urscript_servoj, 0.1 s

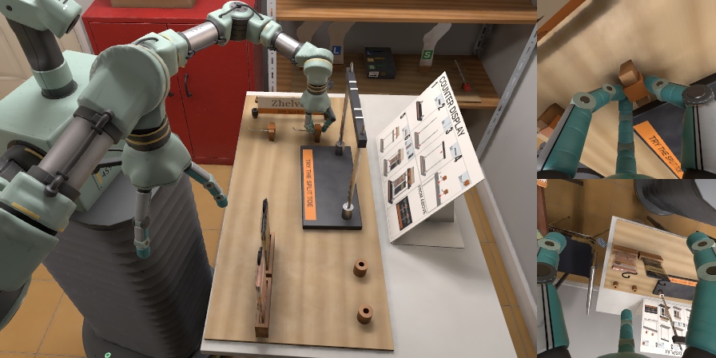R joints 124 40 -79 109 -108 142 113, 364 -180 1219, 0 0 -100, 0 100 0, 142, tips 0 -82 147, 71 41 147, -71 41 147. L joints 83 74 -96 91 -120 92 5, 437 510 852, 0 1 -100, 97 25 0, 15, tips 0 31 146, 6 -5 146, -6 -5 146. Torso joints 349. Base. Camera 656 -520 1730, -24 64 -73, 94 33 -2
servoj([2.1677, 0.6933, -1.3857, 1.9023, -1.8801, 2.4713, 1.9791]) # right
rq_move(0) # right
set_thumb([0.000, -0.082, 0.147]) # right
set_index([0.071, 0.041, 0.147]) # right
set_middle([-0.071, 0.041, 0.147]) # right
servoj([1.4439, 1.2959, -1.6752, 1.5940, -2.0978, 1.6052, 0.0863]) # left
rq_move(227) # left
set_thumb([0.000, 0.031, 0.146]) # left
set_index([0.006, -0.005, 0.146]) # left
set_middle([-0.006, -0.005, 0.146]) # left
set_torso([0.349])
set_base([0.000, 0.000, 0.0000])

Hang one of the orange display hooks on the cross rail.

servoj([1.5209, 1.3134, -1.6647, 1.6300, -2.1254, 1.7158, 0.0531]) # left
rq_move(254) # left
set_thumb([0.000, 0.022, 0.143]) # left
set_index([-0.001, 0.003, 0.140]) # left
set_middle([0.001, 0.002, 0.141]) # left
set_base([0.000, 0.000, -0.0002])
